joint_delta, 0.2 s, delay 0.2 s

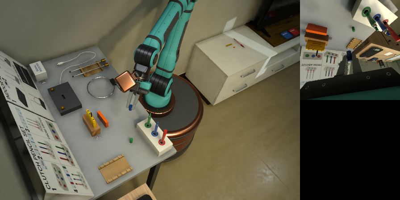R joints -36 -25 124 6 41 -10, 446 297 199, 48 43 -77, -68 74 -1, 14. Camera 827 902 1152, -39 -49 -78, -86 49 12

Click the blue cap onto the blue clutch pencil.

R357500502457493578486
